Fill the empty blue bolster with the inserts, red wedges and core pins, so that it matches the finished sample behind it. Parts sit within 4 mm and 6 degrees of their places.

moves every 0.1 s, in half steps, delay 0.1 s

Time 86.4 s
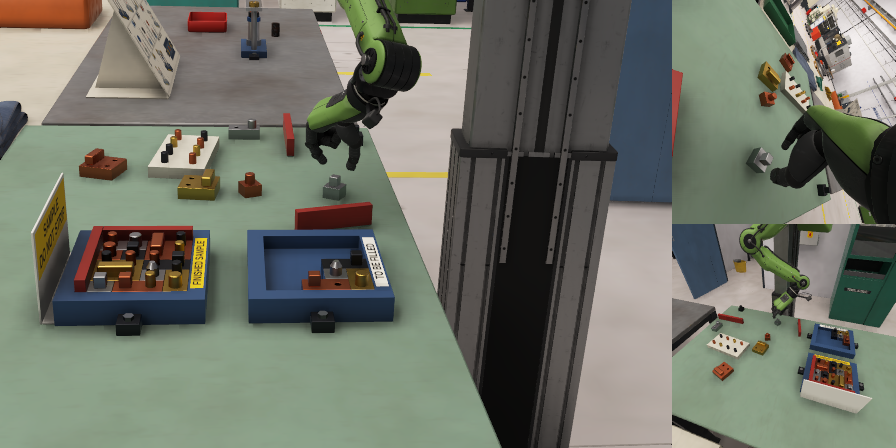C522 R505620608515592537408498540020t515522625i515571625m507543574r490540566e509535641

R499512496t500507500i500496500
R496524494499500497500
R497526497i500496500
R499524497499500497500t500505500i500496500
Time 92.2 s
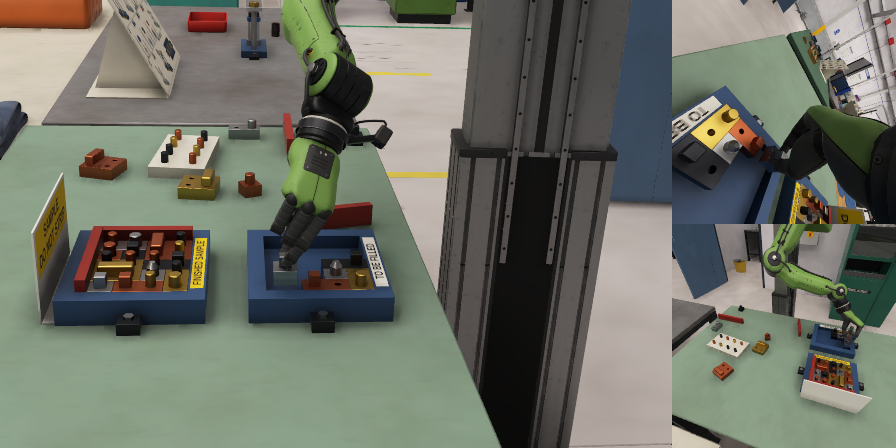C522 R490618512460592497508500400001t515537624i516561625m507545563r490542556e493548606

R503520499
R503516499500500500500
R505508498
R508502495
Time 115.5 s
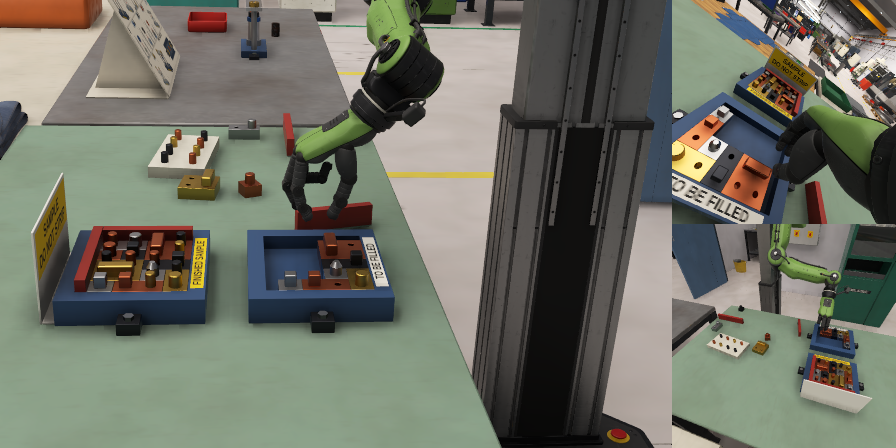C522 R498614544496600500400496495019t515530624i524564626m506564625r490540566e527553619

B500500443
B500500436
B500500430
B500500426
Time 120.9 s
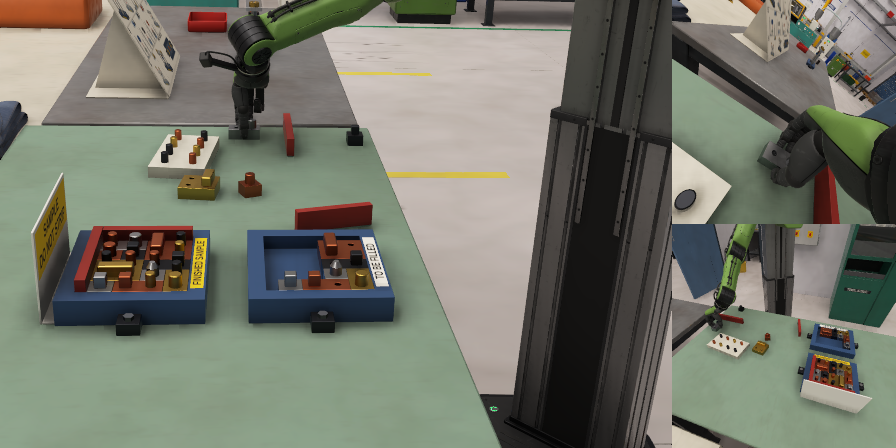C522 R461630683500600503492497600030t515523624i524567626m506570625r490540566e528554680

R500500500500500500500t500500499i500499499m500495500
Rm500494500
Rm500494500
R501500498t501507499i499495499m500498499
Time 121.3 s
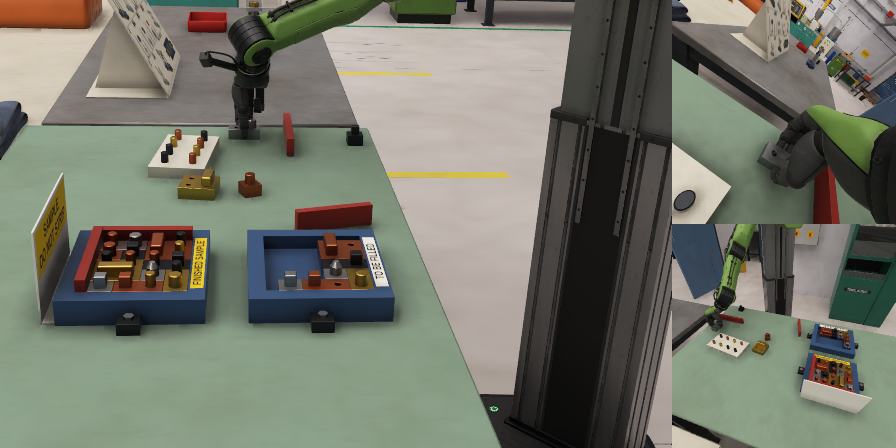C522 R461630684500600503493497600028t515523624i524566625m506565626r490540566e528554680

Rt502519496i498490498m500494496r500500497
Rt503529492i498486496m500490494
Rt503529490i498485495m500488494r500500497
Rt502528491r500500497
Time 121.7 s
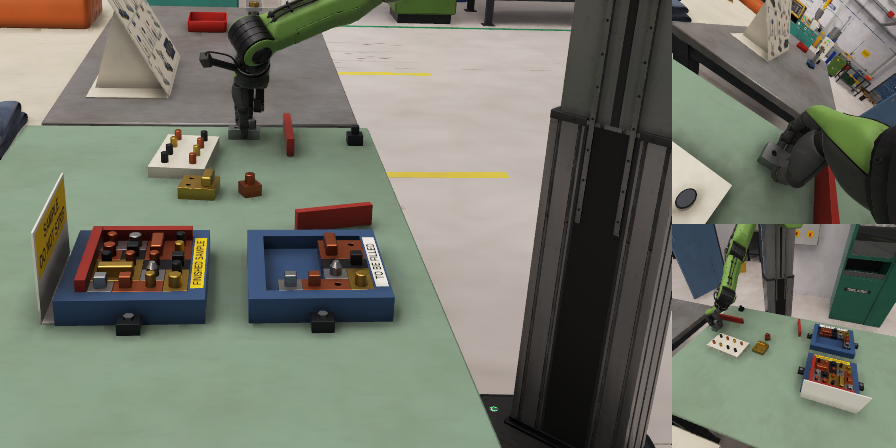C522 R462630683500600503492497600024t515526624i524564625m506564625r490540563e528554680

hold
Rr500500497
Rr500500497
R500496500
R500484500502496501500r500501497
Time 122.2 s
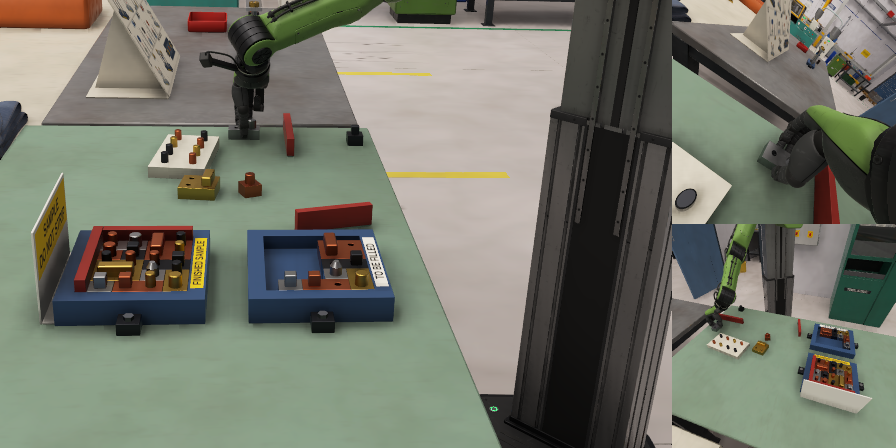C522 R462630683500600503493497600024t515526624i524564625m507564625r490541560e528554680

R500468500504494499500
R500448500506490500500
R501434498508488503500t503528491r500501499
R503430492508486503500
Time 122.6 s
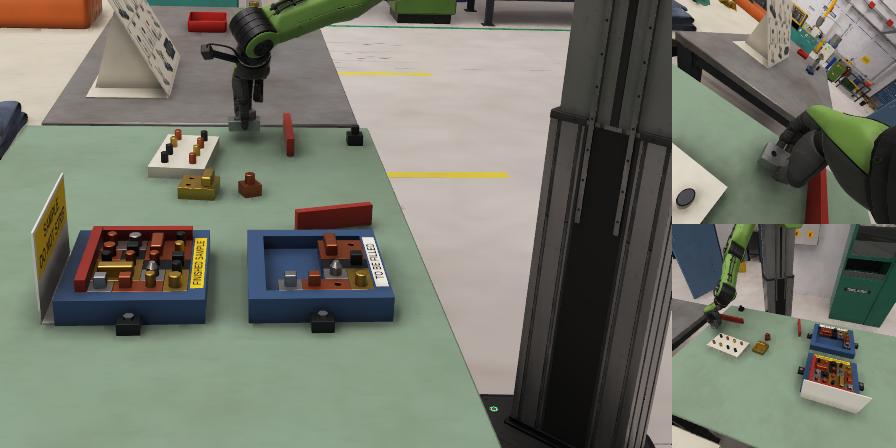C522 R461624683499600506488494599024t515525624i524564625m507565625r490542557e530554684

R506434483506486502500
R511450459499494504500
R516468438492506504500
R521484425487512502500
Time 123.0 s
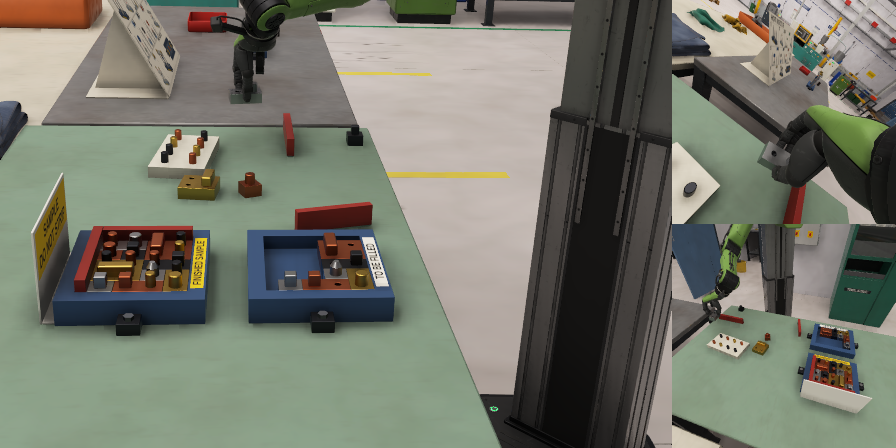C522 R463611679496599509480490597024t515526624i524564625m507565625r490542556e531552690

R521492418485514501500
R523496419485514499500
R525496424485514499500
R523498432487514500500
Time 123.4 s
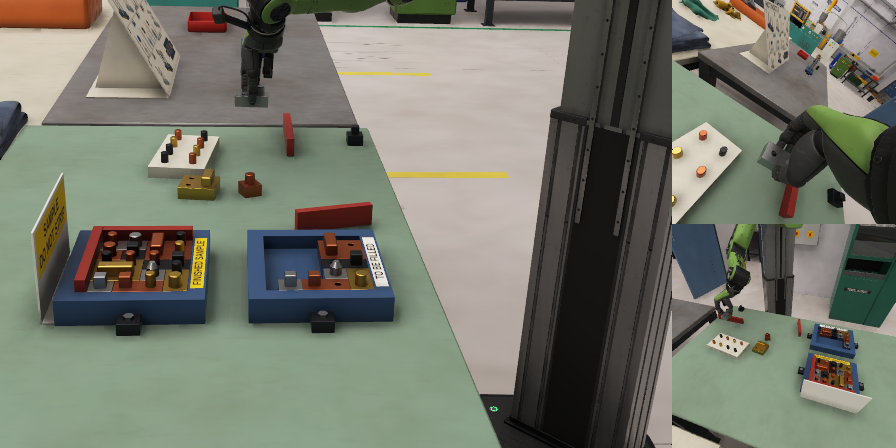C522 R467608662495600499490500599024t515526624i524564625m507565625r490542556e532556681

R519498441489510500500t504528490r500501500
R513498458492506499500
R508498473494504500500
R503498486
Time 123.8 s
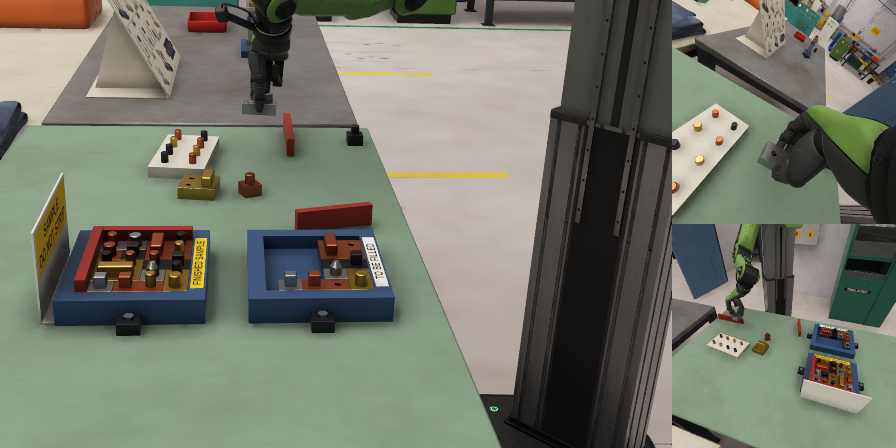C522 R471608649495600492498508600024t515526624i524564625m507565625r490543556e533558673

hold
hold
hold
hold
B498500509
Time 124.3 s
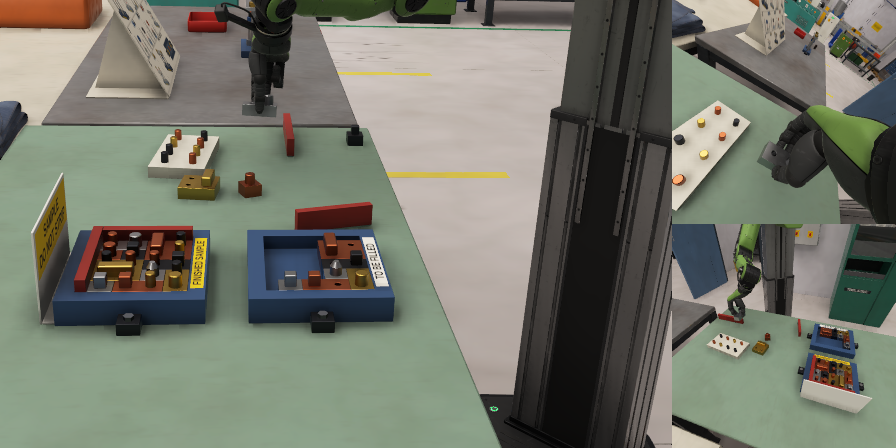C522 R472608648495599491498509600024t515526624i524564625m507565625r490543556e533558672

B496500525
B493500542
R503496497 B491500555
B489499563
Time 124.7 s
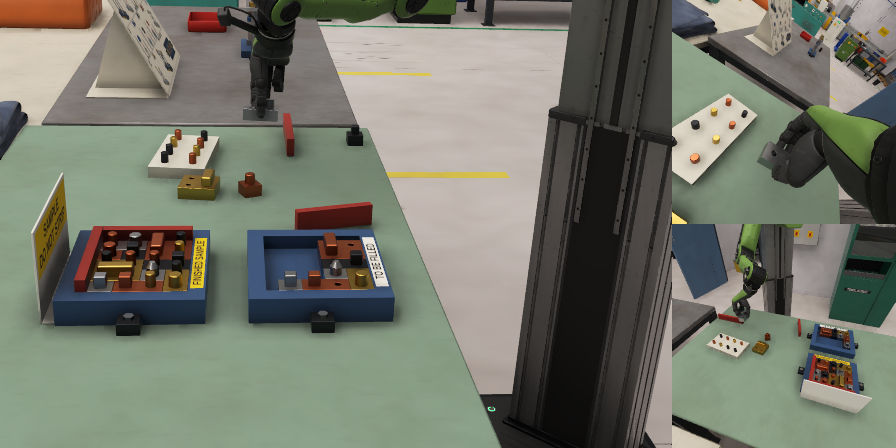C522 R473608639496599490492509599024t515526624i524564625m507565625r490543556e532558667

B489499566
B490499562
B491499554
B493500542
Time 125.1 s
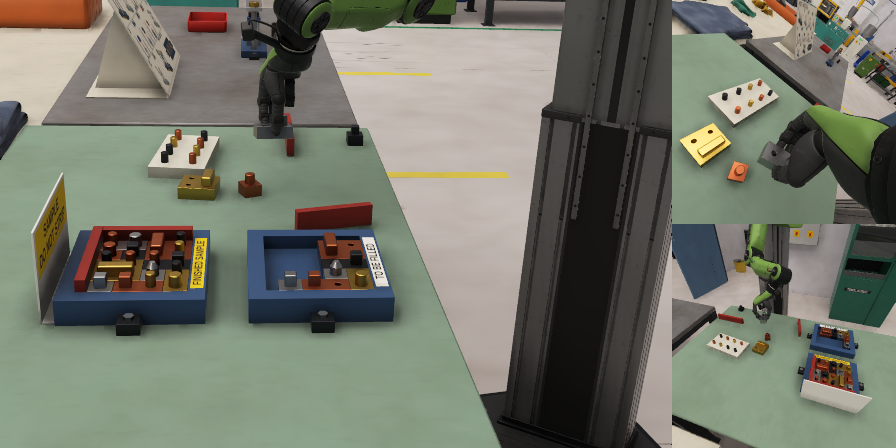C522 R480608614498599489473509596024t515526624i524564625m507565625r490543556e533558653

B495500526
B500500511
R499500502t505528491i498484495 B512500513
R498500499 B527501528
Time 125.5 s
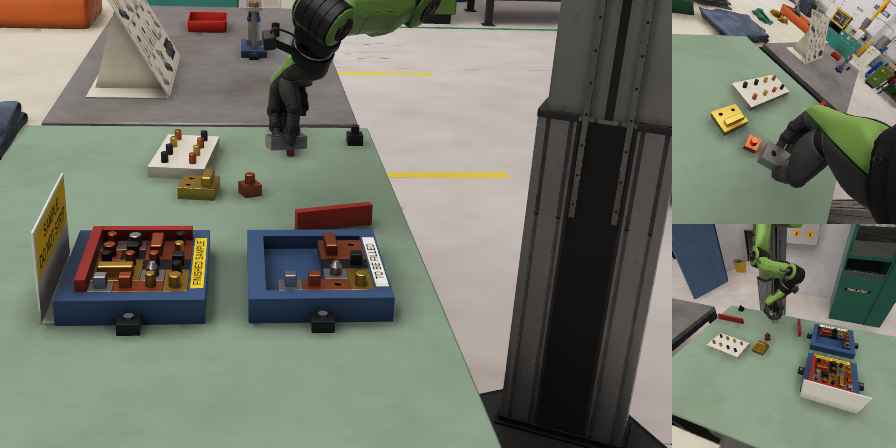C522 R485608603498599489464509593024t515526624i524564625m507565625r490543556e534558647

R498500489 B541502546
B550502556
B553503558
B548502555
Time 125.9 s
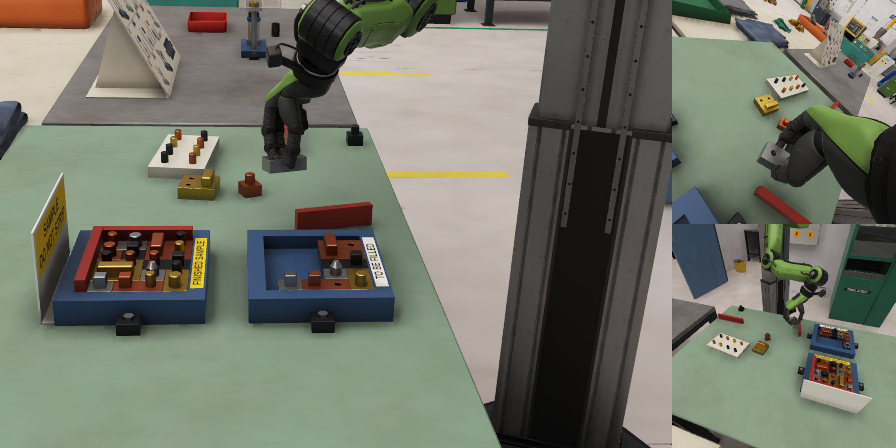C522 R486608571500599489453510588024t516526624i525564625m507565625r490543556e530558621

B538502543
B523501525
hold
R500496511
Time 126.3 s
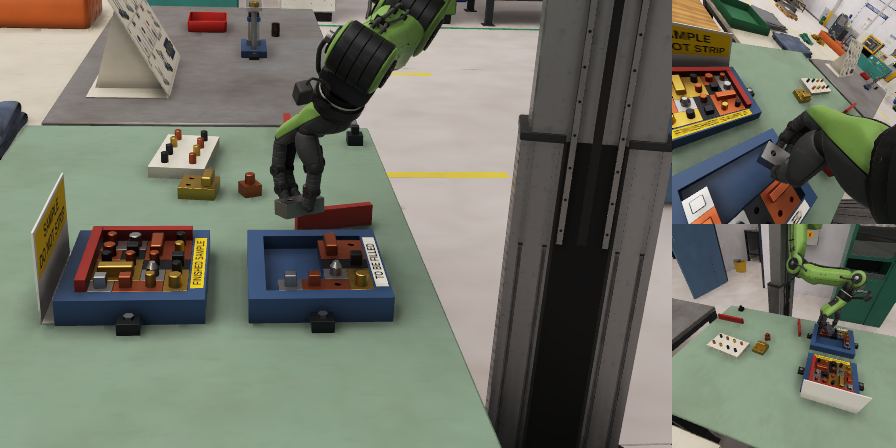C522 R493608536501599490442509581024t516526624i525564625m507565625r490543556e529558592

Rm499488495
hold
hold
hold
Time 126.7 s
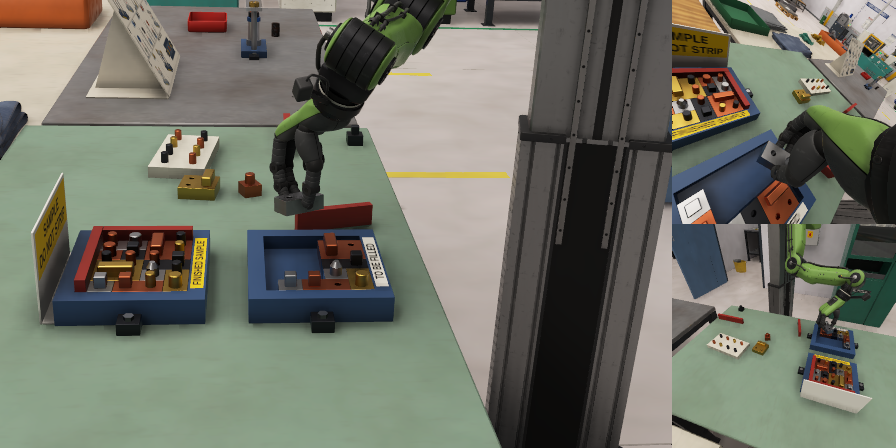C522 R492608539501599489442509581024t516526624i525564625m507565625r490543556e529558593

hold
hold
R497504503503506499500
R494514500505514498500m499489496
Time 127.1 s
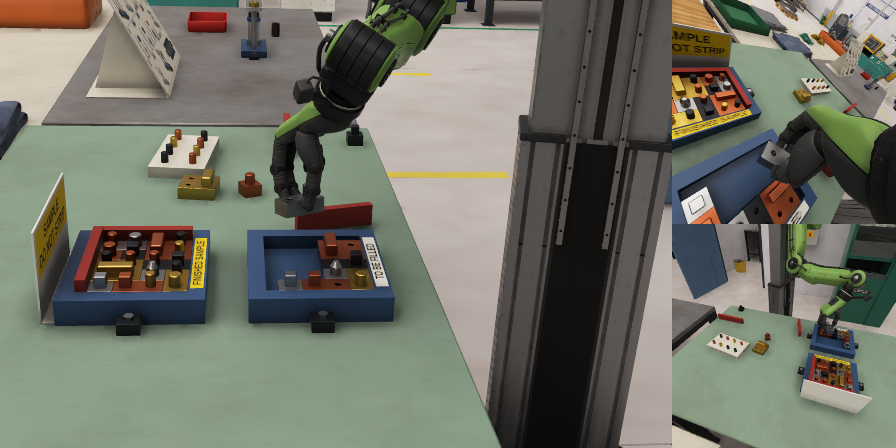C522 R492608538501599489442509581024t516526624i525564625m507565625r490543556e529558593

R493518495510520495500
R491518495513522492500
R491514495513524492500
R491508497511526493500
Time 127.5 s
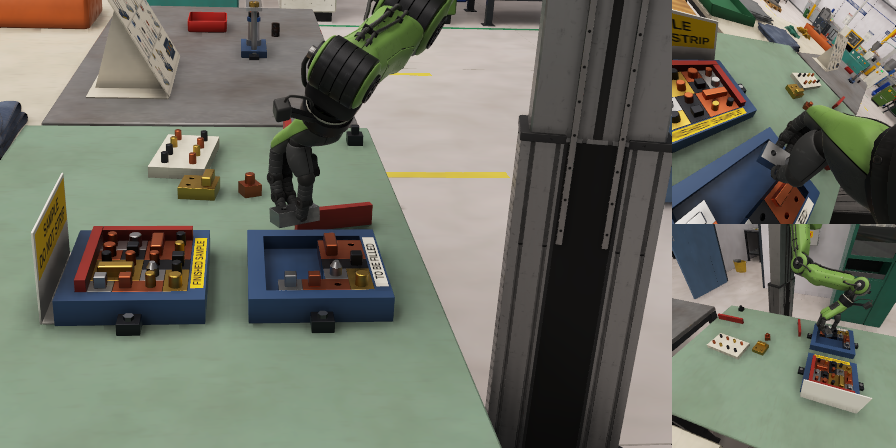C522 R491612538504600496454505589024t516526624i525564626m507565625r490543556e529556585

R494504498513524494500
R499500497513524494500
R503496499513526494500
R506492500514528497500
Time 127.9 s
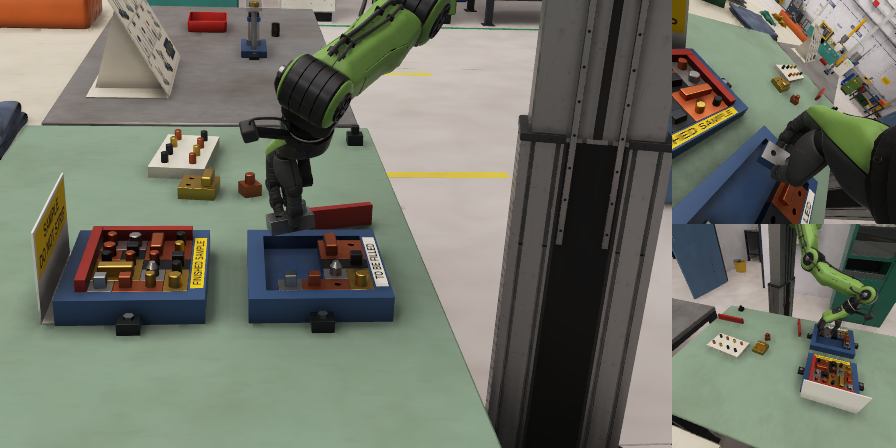C522 R490614537509599505472498596024t516526624i525564626m507565625r490543556e528550573

R506486502513536505500
R505482504512542513500
R504490506509532516500
R504504508503516516500
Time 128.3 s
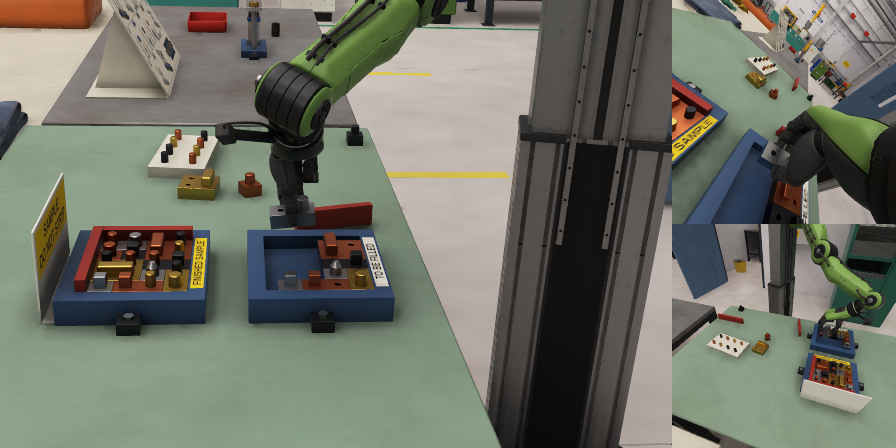C522 R490612538509599512499488599024t516526624i525564626m507565625r490543556e527541562

R502514507496498511500
R502518505492484505500
R503514503490480503500
R502508501491484501500
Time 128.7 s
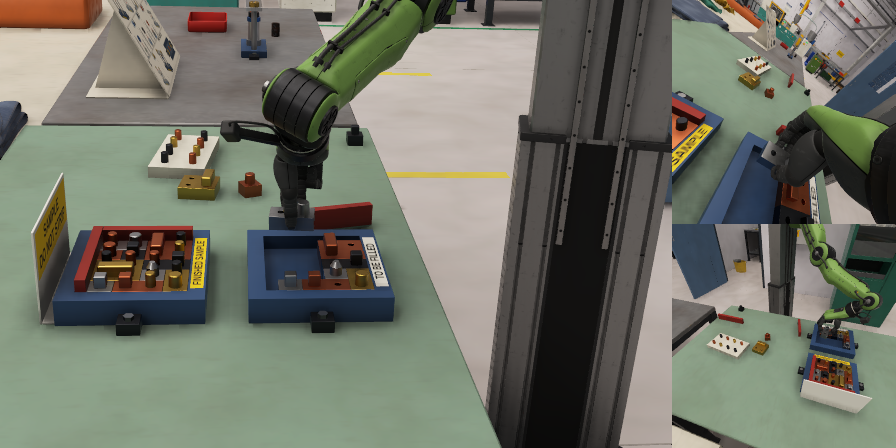C522 R490615539501599510501490599024t516526624i525564626m507565625r490543556e529545566

R502504501496490501500
R502502501497494501500
hold
hold
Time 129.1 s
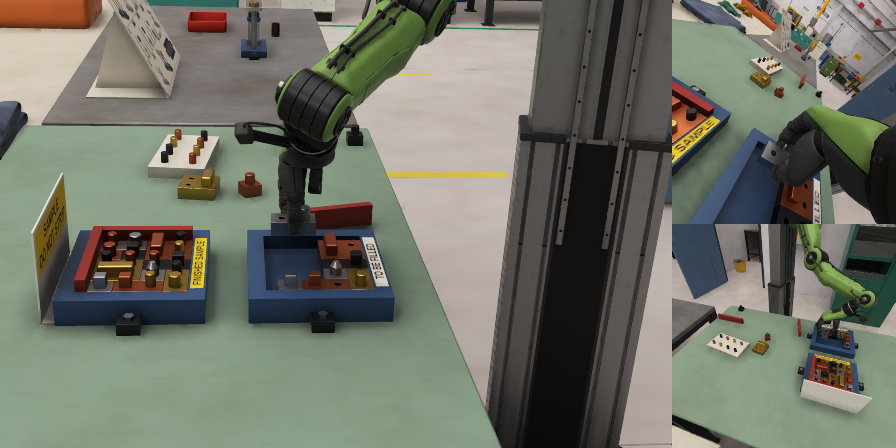C522 R491616539499600506492494599024t516526624i525564626m507565625r490543556e530550571

hold
hold
Rt503527490i496483494
hold
hold
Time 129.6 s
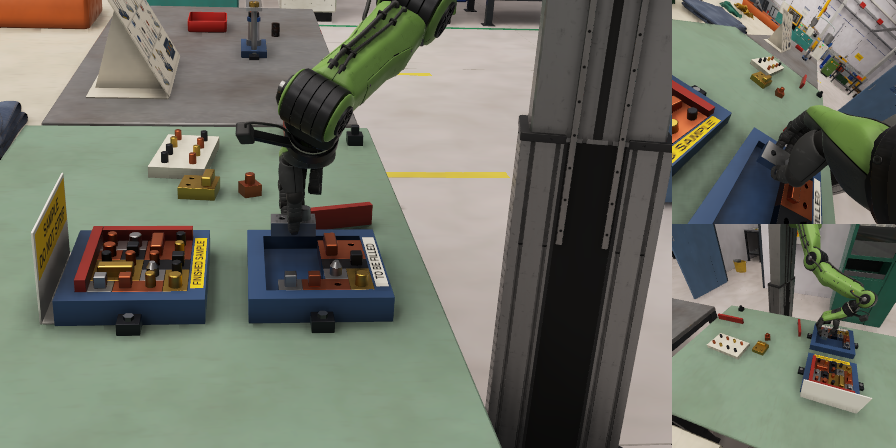C522 R491616539499600506492494599024t516526624i524564626m507565625r490543556e530550571

R501518498496498501500
R501538496493498502500
R501540496494498500500
R499528497
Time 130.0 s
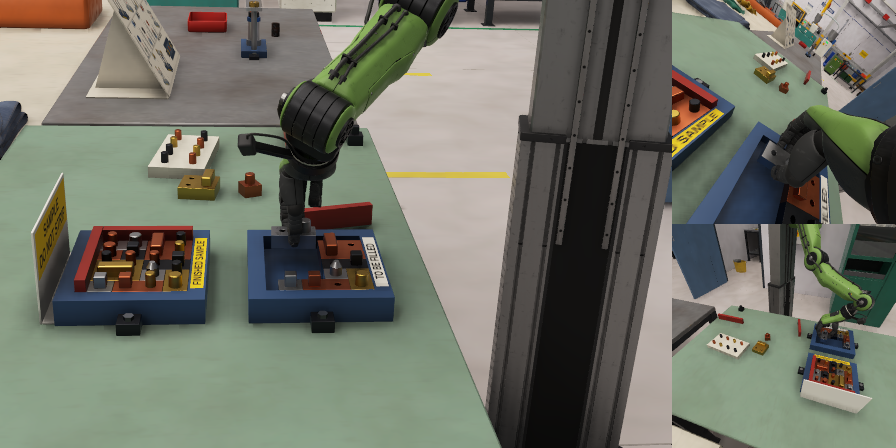C522 R491622539498600503491497600024t516526624i523565626m506565625r490543556e531550571

R500520500498500499500
R503514499498500499500
R505508498
R506502500
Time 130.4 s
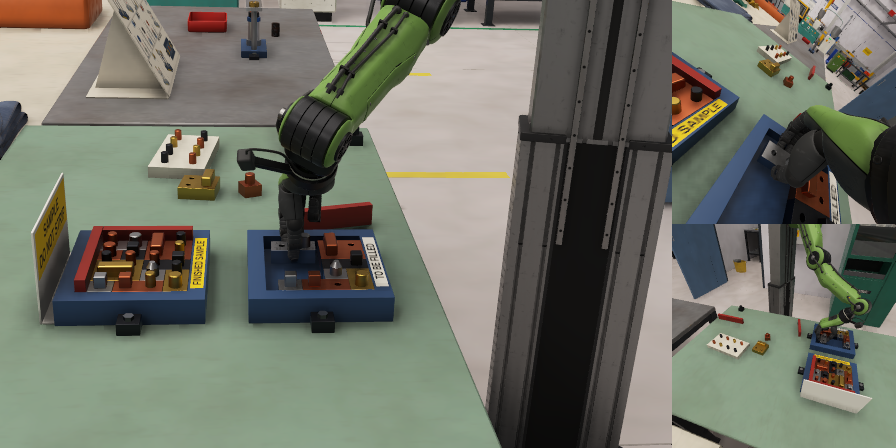C522 R491626539499600501491499600024t516526624i523565626m506565625r490543556e531549569

R508500501
R510500502
hold
Rt502527491
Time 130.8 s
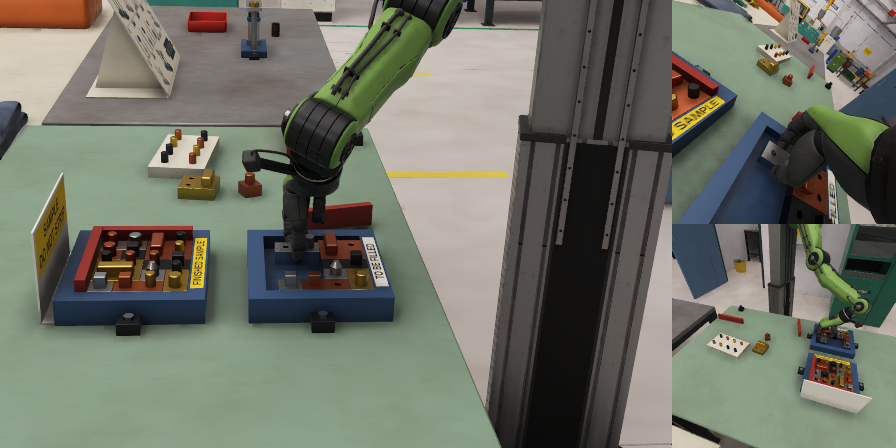C522 R492626539499600501491499600024t516526624i524564626m506564625r490543556e532550569

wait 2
Rt501514496i499491497m499495498
R502500501t501500500i500500501m500499500
R500500500t500499500i500502500m500502500
Rt500498500i500503500m500503500
R501500498t500498500i500504500m500505500
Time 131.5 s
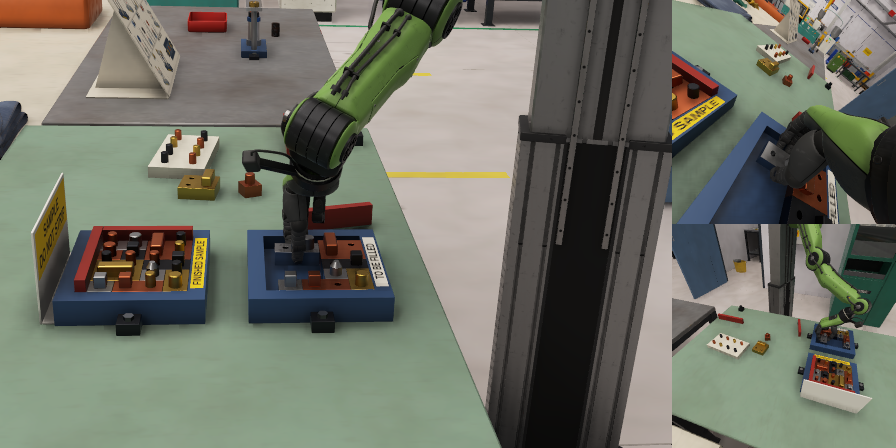C522 R492626539499600501491499600027t516523625i524565626m506564626r490543556e532550569

R499500497t500497500i500504500m500505500
R499494497500496500500m500505500
R500486500498492499500t500499499m500505500
R500476500498486499500t500501500i500501500m500502500r500499503
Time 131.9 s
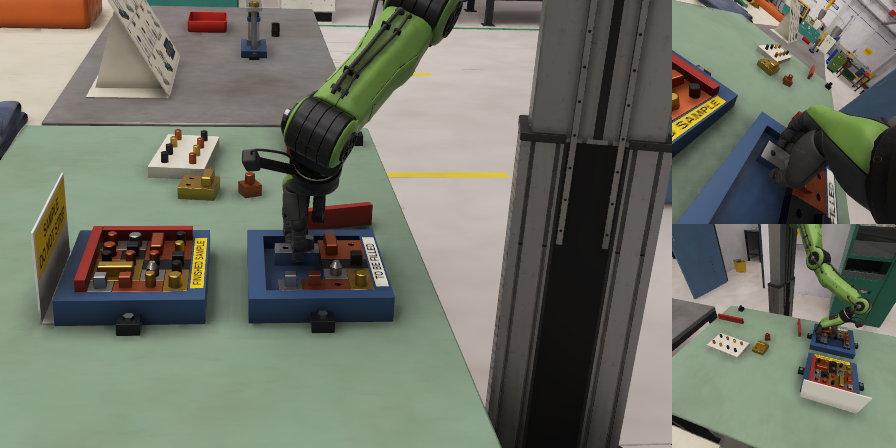C522 R492626538499600501490499599034t516520624i524570626m506569625r490543556e532550570

R500470500498482499500t499502500r500499505
R499468502496480501500t499502500m500499500r500499505
R501468503496478501500t499502500r500499505
R501472503496480501500r500499504
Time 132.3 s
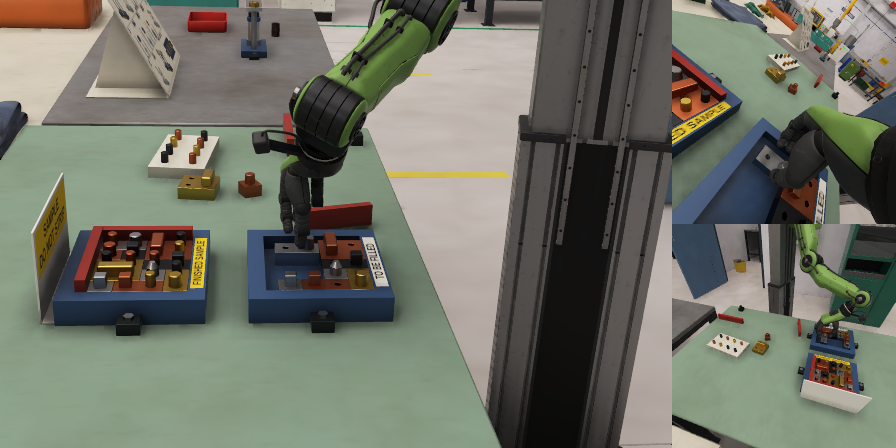C522 R492621538500600499479501598035t516521624i524571626m506571625r490542560e531554577

R500478500495484502500r500498504
R500486500496488501500
R502492501497492501500
hold
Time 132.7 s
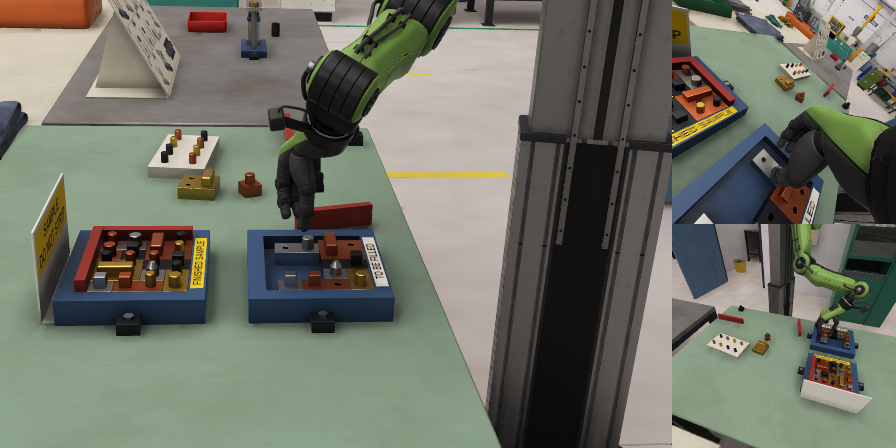C522 R492615539499600495465505593033t515523624i524571626m506570625r490540565e531557584

R500498500
hold
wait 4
R501500498
hold
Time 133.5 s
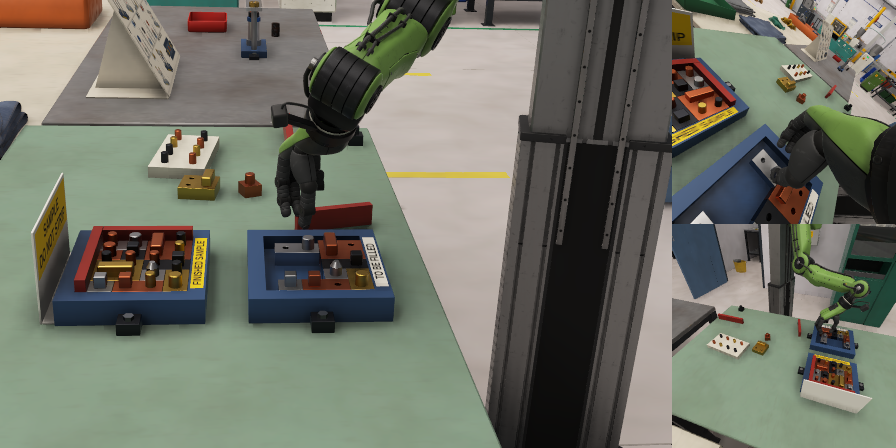C522 R492614539499600494464505593033t515523624i524571626m506570625r490540566e531557585

hold
hold
B496500495
B485500483
B469501468
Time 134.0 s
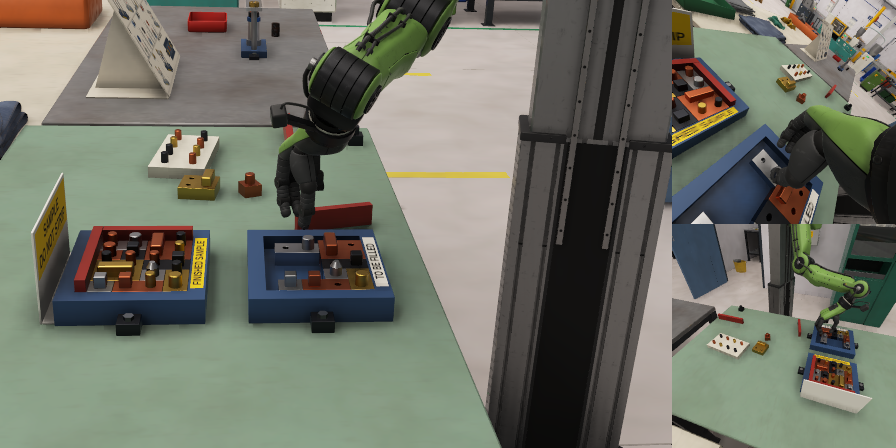C522 R492614540499600494464505593033t515523624i524571626m506570625r490540566e530557586

B456501459
R502496513 B448501452
R504496508 B447502448
B451501450
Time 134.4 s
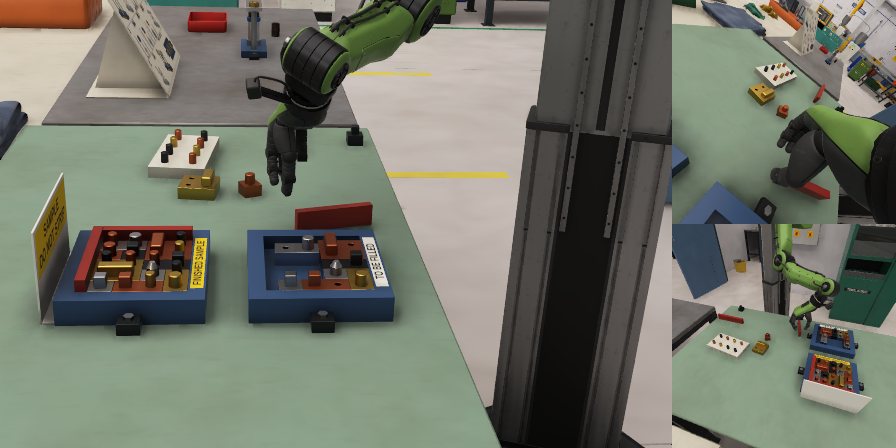C522 R485614575498600494477505597033t515523624i524571626m506570625r490540566e530557615

B462500461
B476500476
hold
R499502491
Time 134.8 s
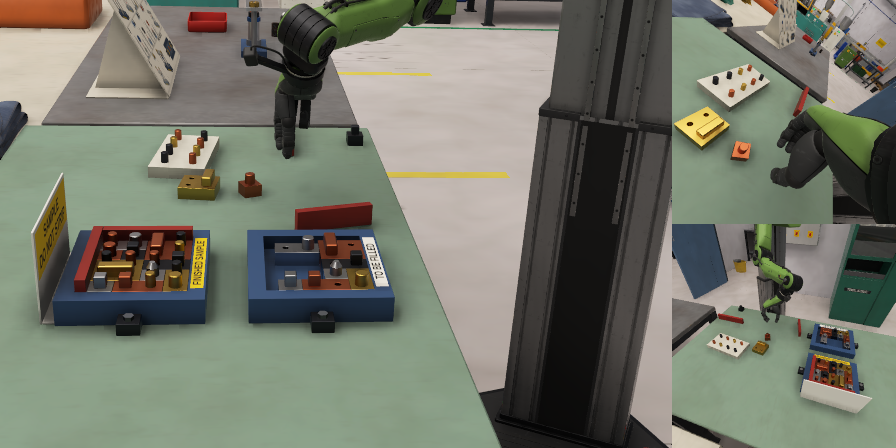C522 R485614610497600494490506599033t515523624i524571626m506570625r490540566e534557643

hold
hold
hold
hold
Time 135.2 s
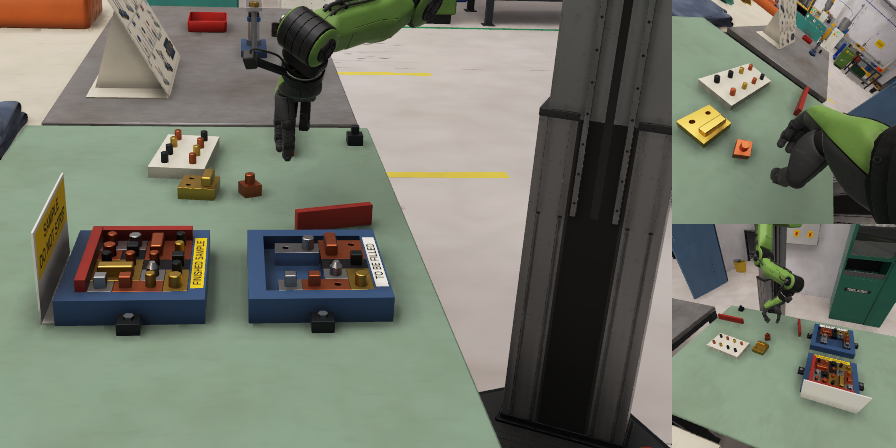C522 R485615607498600495489505599033t515523624i524571626m506570625r490540566e534557642

hold
hold
hold
hold
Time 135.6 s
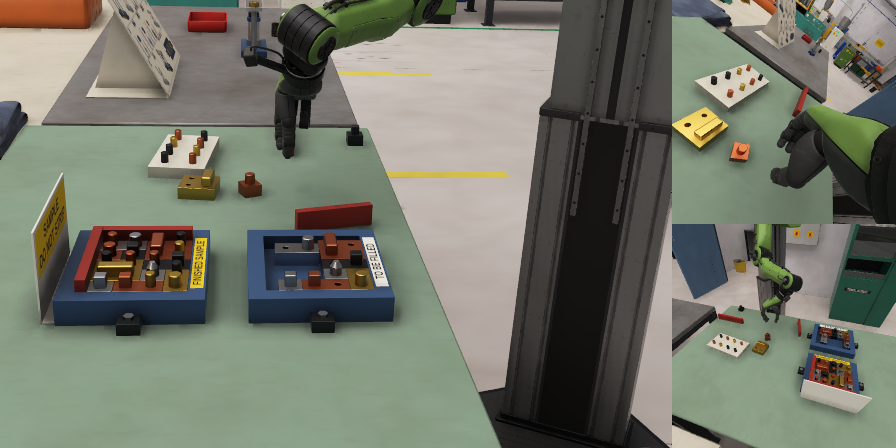C522 R485614608497600495490505599033t515523624i524571626m506570625r490540566e534557643

R489498502496486499500t500498500i500502499m500502500
R472500501495472496500
R457500501495458496500i500501500
R447500500495446496500
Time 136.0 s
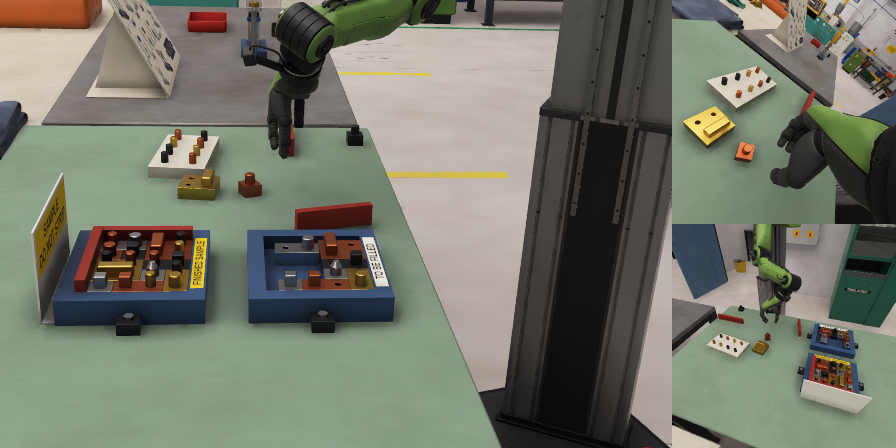C522 R482614609499600493480507598035t515522624i524572625m506572625r490540566e533557644

R441500504496440499500
R441500504497438501500
R446498502501438504500
R452498498501440504500
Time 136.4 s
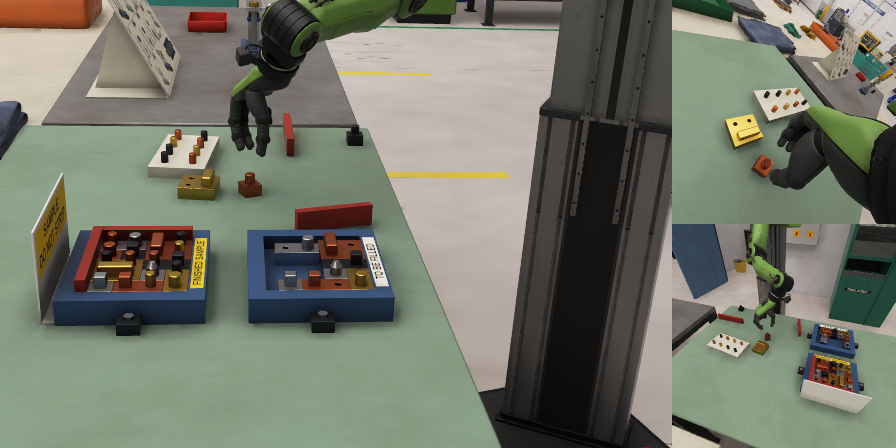C522 R470614609505600491440510580036t515521624i524572626m506572625r490540566e530555651

R460500492502440507500
R467500490504440508500
R469500493507440509500
R468502495509444510500
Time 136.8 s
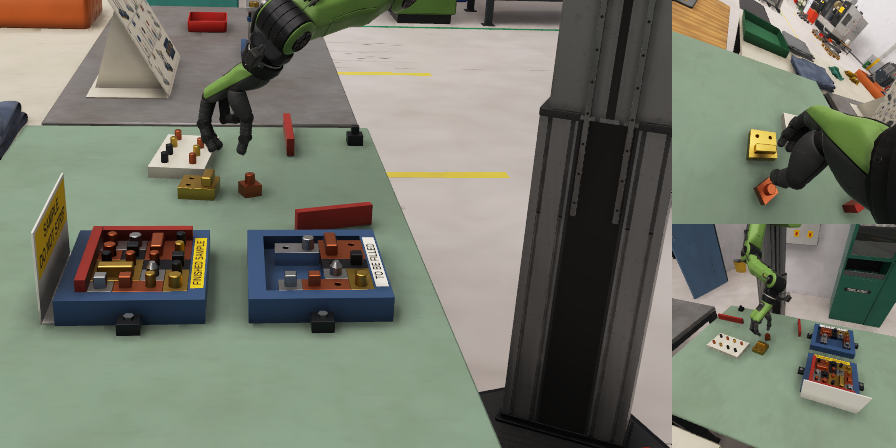C522 R461614608504600496411505545036t515521624i524572626m506572625r490540566e528554657

R472512496507454509500
R480522497504464508500
R487522500501478504500
R496516501499490502500
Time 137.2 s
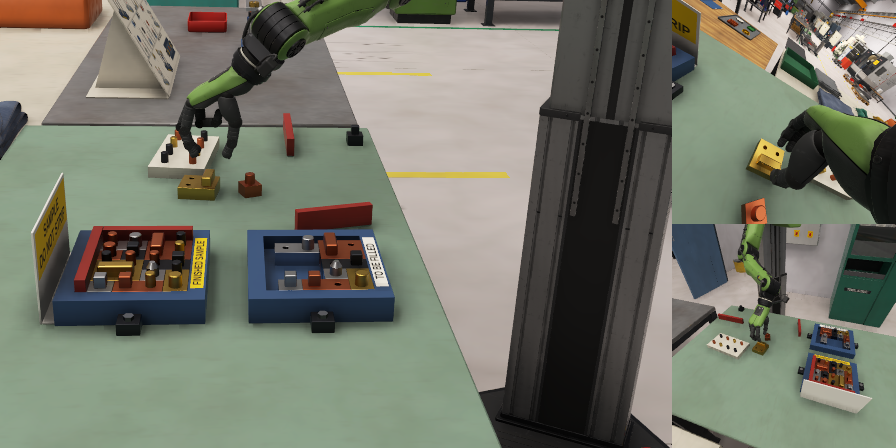C522 R454617607498600502401498510036t515521624i524572626m506572625r490540566e527553660

R500510500
hold
R500500500500500500500
hold
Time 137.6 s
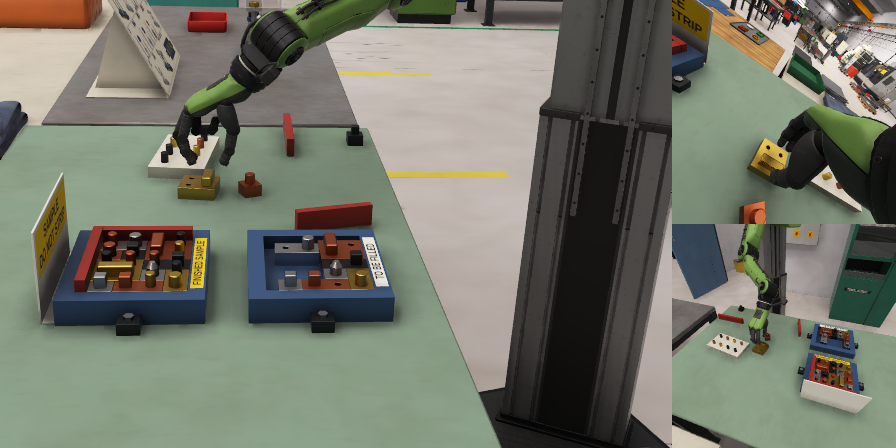C522 R454619607497600501400497505036t515521624i524572626m506572625r490540566e528553660

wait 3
R501512498498500499500t500505500i500494500m500495500
R499524497499500497500
R499528497499500497500t500505500i500494500
R500524500499500497500t500504500i500494500m500495500
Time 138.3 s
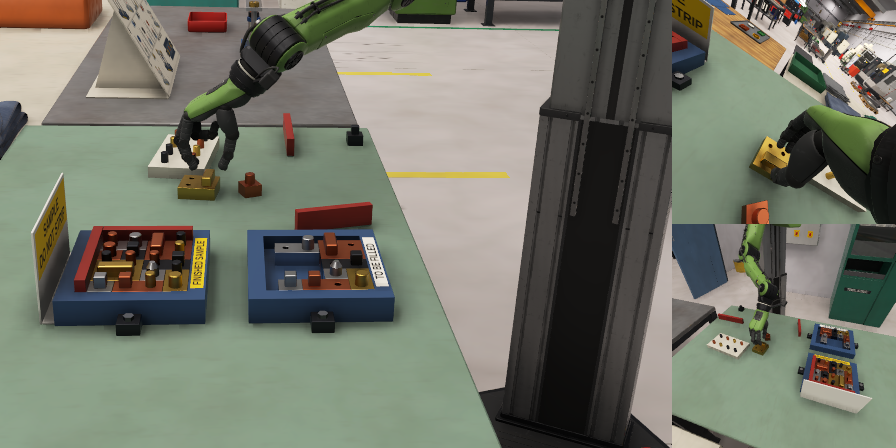C522 R454622607498600501400498505029t515524624i524568626m506569625r490540566e528554658

R502518501t500504500i500494500
R500512500498500499500t500504500i500494500m500495500
Rt500504500i500494500m500495500
Rt500504500i500494500m500495500
